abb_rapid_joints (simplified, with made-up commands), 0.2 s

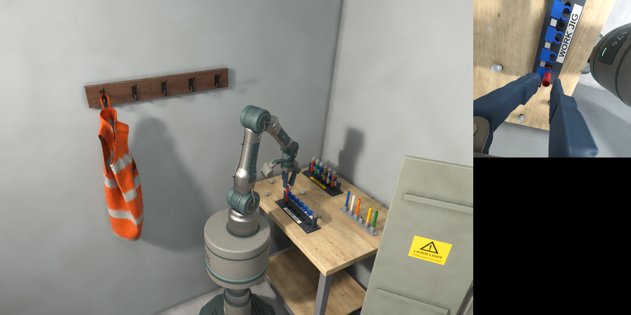R joints -29 5 132 1 43 -72, 345 176 144, -1 0 -100, -98 -18 1, 23. Torso joints 192. Base. Camera -385 -1270 1218, 25 84 -49, 96 -29 0
MoveAbsJ [-29.1,4.9,131.9,0.6,43.4,-71.7], v10, fine, tool0;
g_MoveTo 22.6;
Set_torso [191.6];
Set_base [0.0,0.0,0.0];

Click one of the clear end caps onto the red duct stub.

MoveAbsJ [-36.1,3.7,131.0,0.6,45.5,-69.1], v300, fine, tool0;
g_MoveTo 37.6;
Set_base [-0.2,0.2,0.0];
